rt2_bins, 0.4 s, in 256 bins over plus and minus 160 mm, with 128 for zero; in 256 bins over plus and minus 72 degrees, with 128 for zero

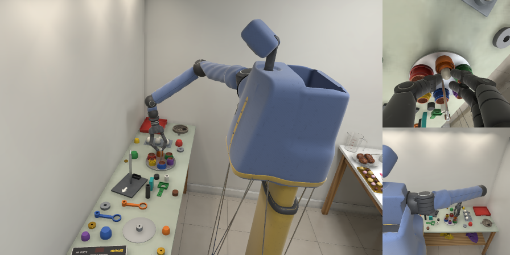R 569 -596 859, -25 30 -92, -96 -23 18, 15, tips 0 -20 176, 15 18 178, -15 17 178. Base. Camera 407 1218 1979, -3 -89 -46, -100 -1 8

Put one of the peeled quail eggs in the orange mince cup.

0 128 128 128 128 128 128 221 128 125 128 128 133 129 128 131 128 128 128 128
